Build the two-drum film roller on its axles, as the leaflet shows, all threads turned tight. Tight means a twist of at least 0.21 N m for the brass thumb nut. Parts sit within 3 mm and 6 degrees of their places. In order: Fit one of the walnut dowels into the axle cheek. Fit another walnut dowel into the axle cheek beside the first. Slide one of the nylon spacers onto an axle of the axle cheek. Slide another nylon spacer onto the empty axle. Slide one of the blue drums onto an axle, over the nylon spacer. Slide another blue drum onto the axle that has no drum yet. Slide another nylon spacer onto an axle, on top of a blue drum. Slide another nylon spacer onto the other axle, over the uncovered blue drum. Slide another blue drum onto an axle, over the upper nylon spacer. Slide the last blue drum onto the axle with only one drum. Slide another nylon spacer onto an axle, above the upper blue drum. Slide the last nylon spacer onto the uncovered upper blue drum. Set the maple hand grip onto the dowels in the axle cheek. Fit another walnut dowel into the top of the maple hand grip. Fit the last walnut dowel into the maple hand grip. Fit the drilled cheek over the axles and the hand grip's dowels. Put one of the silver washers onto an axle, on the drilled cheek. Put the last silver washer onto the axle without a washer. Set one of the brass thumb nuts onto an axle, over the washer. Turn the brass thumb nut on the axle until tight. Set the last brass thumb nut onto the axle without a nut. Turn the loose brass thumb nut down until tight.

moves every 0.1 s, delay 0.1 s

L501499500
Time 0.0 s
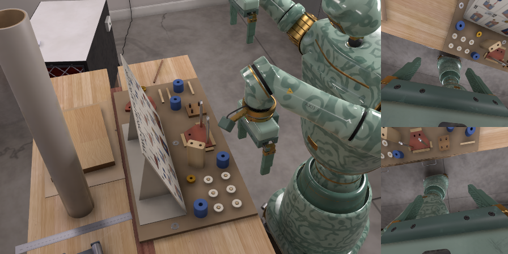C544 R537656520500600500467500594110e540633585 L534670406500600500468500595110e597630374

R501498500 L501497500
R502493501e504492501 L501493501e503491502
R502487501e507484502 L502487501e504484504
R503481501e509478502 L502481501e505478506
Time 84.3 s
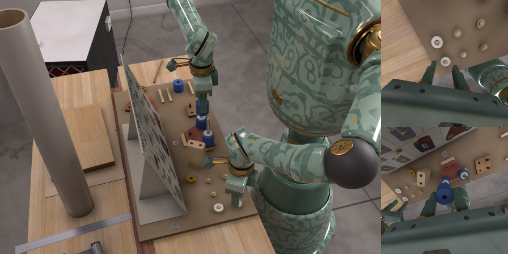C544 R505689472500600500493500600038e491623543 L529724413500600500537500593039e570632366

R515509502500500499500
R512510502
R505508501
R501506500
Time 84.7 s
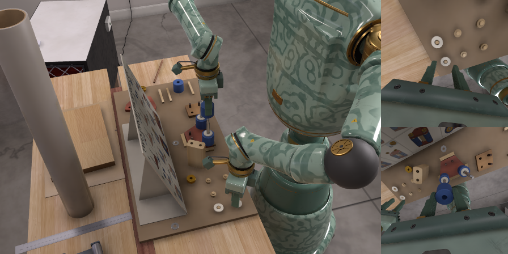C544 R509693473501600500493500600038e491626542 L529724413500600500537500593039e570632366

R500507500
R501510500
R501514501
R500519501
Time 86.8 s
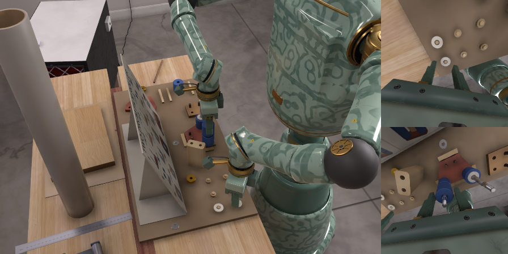C544 R509709473501600500493500600047e492634541 L529724413500600500537500593039e570632366

R486482507501500500505
R475489515
R470498527e499497531
R473505541
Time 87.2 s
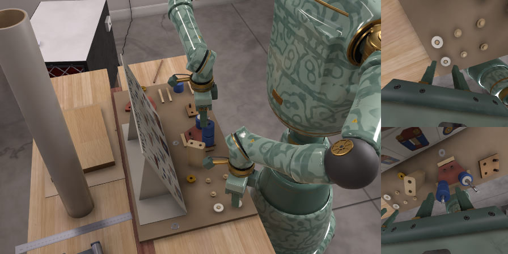C544 R502703477501600500493500600052e491630548 L529724413500600500537500593039e570632366

R479509550500499501500
R485511553
R488511553500500500500
R489511553
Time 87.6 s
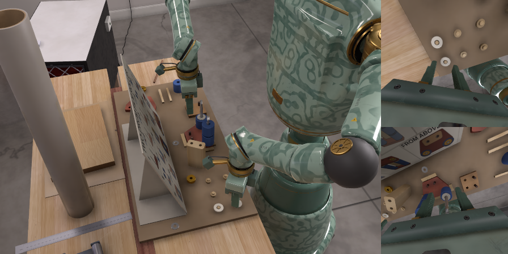C544 R494707495500600500492500600052e493630564 L529724413500600500537500593039e570632367

R490511554
R490511554
R490511554
R490511554
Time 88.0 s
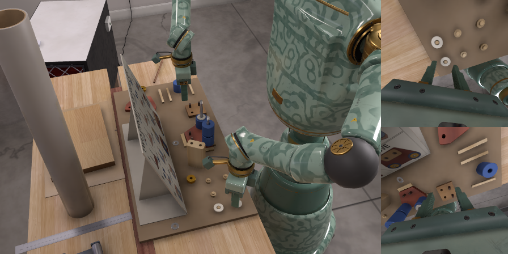C544 R489712517500600500492500600052e500630584 L529724413500600500537500593039e570632366

R491510551
R492510548
R493508539
R495505527
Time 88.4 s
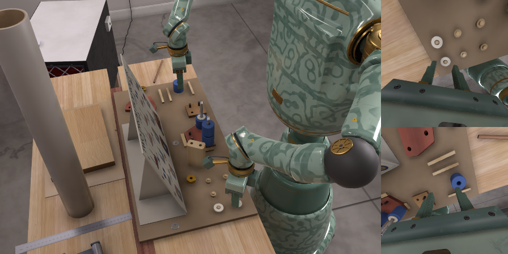C544 R485717541501600500492500600052e512629601 L529724413500600500537500593039e570632366

R497502514
R499501505
R500500501
hold
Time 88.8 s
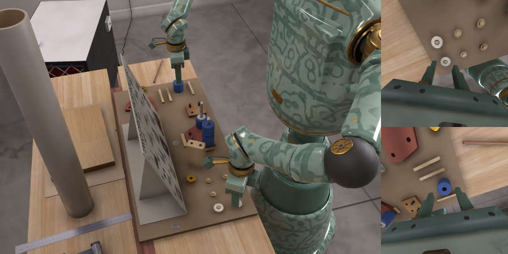C544 R484718547500600500492500600052e514629603 L529724413500600500537500593039e570632366

hold
R499504500
R499510499
R499516499
R499518500
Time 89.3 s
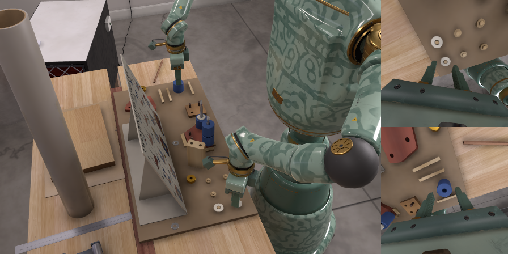C544 R484721546500600500492500600052e512630602 L529724413500600500537500593039e570632366

R500516500
R500511500
R500505501
R500501500500500501500
